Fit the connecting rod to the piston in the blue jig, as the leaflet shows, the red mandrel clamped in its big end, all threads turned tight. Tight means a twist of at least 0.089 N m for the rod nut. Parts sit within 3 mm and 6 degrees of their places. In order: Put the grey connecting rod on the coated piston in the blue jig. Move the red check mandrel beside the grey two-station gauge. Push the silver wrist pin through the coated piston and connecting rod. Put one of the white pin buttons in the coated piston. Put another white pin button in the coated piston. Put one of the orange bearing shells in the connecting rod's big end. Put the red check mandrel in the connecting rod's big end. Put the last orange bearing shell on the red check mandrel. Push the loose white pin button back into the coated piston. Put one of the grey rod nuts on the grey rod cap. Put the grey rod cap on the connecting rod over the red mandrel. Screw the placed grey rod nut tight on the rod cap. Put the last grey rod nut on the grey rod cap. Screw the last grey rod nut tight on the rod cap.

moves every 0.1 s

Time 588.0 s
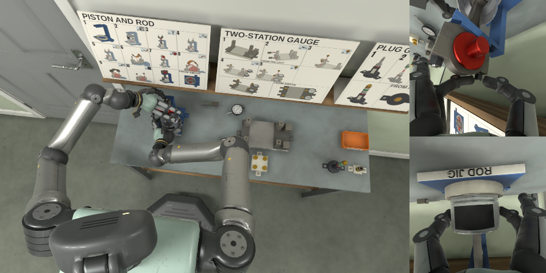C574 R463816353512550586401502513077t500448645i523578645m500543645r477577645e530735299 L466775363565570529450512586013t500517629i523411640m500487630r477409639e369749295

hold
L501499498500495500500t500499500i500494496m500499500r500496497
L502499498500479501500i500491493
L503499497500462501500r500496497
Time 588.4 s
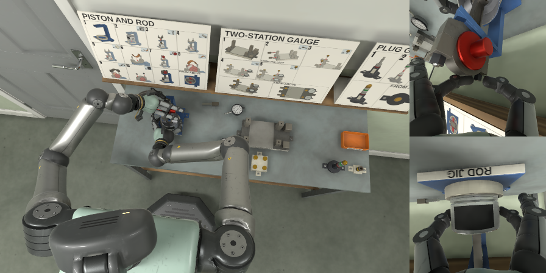C574 R463816353512550586401502513077t500448645i523578645m500543645r477577645e530735299 L465775364557571541433512573014t500517629i523405636m500486630r477407637e369751294

Rt500514499 L504499496500455500500i500493494r500496497
Rt500515499 L504499496501454499500i500494495r500496497e539521494
L504498497501454500500r500496497e561528493
L505497498501458500500r500496496e567527487
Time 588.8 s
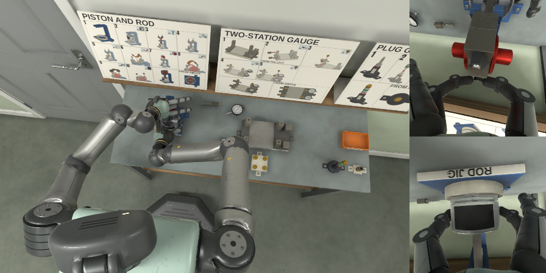C574 R463816353512550586401502513077t500448645i523578645m500543645r477577645e530735299 L465775364524571566403513522014t500517629i523399630m500486630r477404635e385761290

Rt500514500 L504497498501474501500i500499499r500496496
hold
hold
Rt500515499
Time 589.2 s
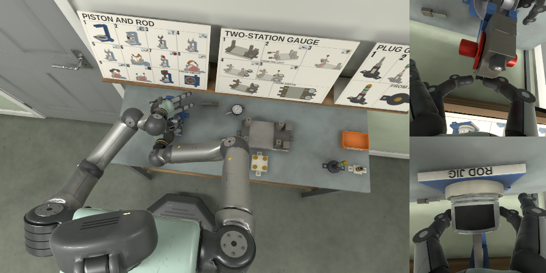C574 R463816353512550586401502513077t500448645i523578645m500543645r477577645e530735299 L466775363508570571401512499014t500517629i523398629m500486630r477404635e396765286

hold
hold
Rt500514500 Lt500499500r500493494
L500499498t500496500m500504500
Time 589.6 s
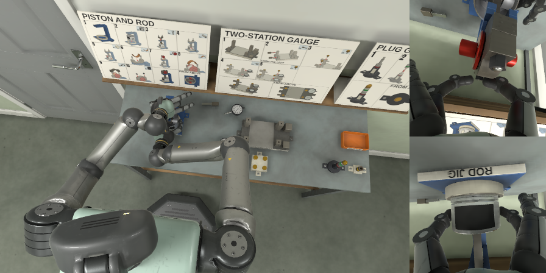C574 R463816353512550586401502512077t500448645i523578645m500543645r477577645e530735299 L466775363508570571401512499014t500517629i523398629m500486630r477402634e396765287

Lt500495500
Rt500515500 Lt500501500m500504500
Rt500515499 Lt500501500m500504501r500498498
Lm500504501
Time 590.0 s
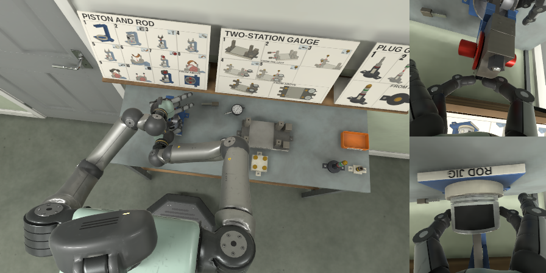C574 R463816353512550586401502513077t500448645i523578645m500543645r477577645e530735299 L466775363508570571401512499009t500516629i523398629m500490631r477399631e396765286

Lt500498499m500501499
Lt500496498i500503503m500503497r500501500
Rt500514500 Li500506505r500502501
Lt500495498m500505498r500502502
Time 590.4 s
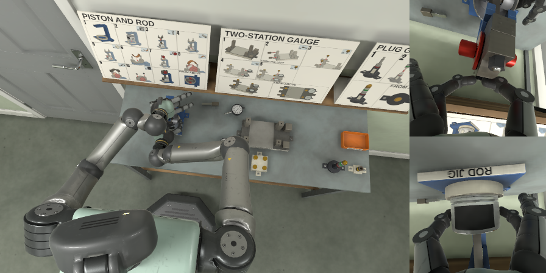C574 R463816353512550586401502512077t500448645i523578645m500543645r477577645e530735299 L466775363508570571401512499008t500516629i523401632m500490630r477404635e396765286

Lt500494498i500505504m500506497r500501501
Rt500515500 Li500506504m500507497r500501501
Lt500494497i500507505m500508496r500502502
L500499500500510500500i500507505m500509495r500503502
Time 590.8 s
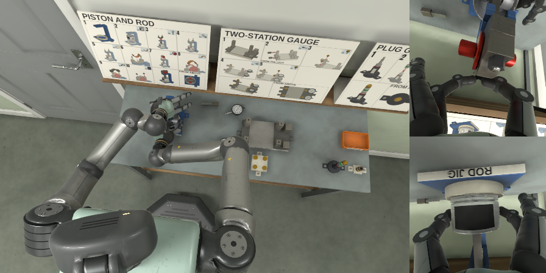C574 R463816353512550586401502513077t500448645i523578645m500543645r477577645e530735299 L466775363508570571401512499008t500515629i523407637m500490630r477405636e396765286

L499499500500524500500t500493496i500507504r500504503
L498500500500532500500i500507504m500510494r500504503
L497500500499534500500i500506503r500505503
Rt500514499 L498500500499535499500i500507504r500503502
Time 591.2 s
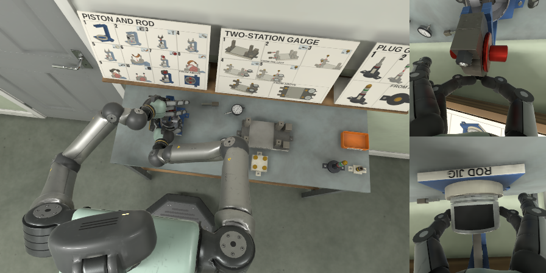C574 R463816353512550586401502513077t500448645i523578645m500543645r477577645e530735299 L466775363540571558412512546007t500515629i523416642m500490630r477411640e377757291

L499500501499535499500
Rt500515499 L499500502500535500500i500506503r500503502
L500500502500535500500e495485513
L501500501500525500500m500510495r500502501
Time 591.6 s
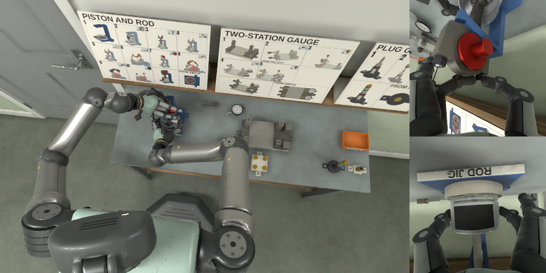C574 R463816353512550586401502512077t500448645i523578645m500543645r477577645e530735299 L465775363564570531445512583007t500515629i523422645m500490630r477414642e369750294

Rt500514500 L501500501
hold
L501500500500500500500r500502501
Rt500515499
hold
Lt500494497m500509495r500502501
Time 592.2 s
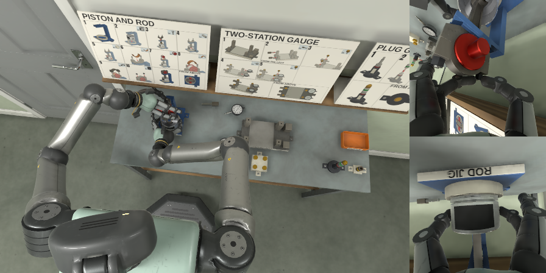C574 R463816353512550586401502512077t500448645i523578645m500543645r477577645e530735299 L465775363565570528449512585007t500515629i523422645m500490630r477416643e369749295

Rt500514500 Lt500497499m500504498r500501500
Lt500501500m500501500r500499500
Lm500499500r500498499
Rt500515500 Lt500502500
Lt500502500m500499500r500500499
